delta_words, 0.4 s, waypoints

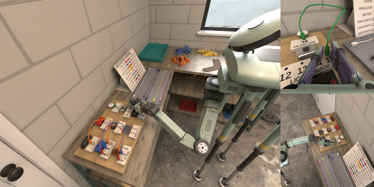R -113 750 771, -68 34 65, 69 0 72, 20. Base. Camera 812, -3 64 76, 100 5 0

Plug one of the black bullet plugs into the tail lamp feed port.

R right 16 up 10 near 14 B500500500
